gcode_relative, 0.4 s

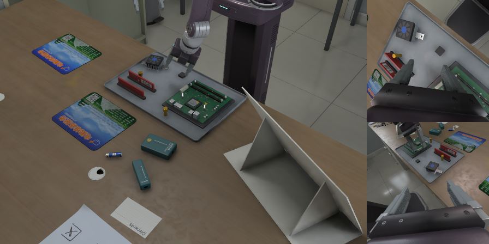R 275 -222 157, 40 70 -59, 88 -48 2, 94. L 404 75 78, 3 -41 -91, -53 77 -36, 70. Base. Camera 1269 980 1002, -51 -51 -69, -71 70 0

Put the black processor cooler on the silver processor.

T2 G91 G1 X-17.3 Y-42.0 Z0.8 A-2.7 B13.4 C32.6 S78.7
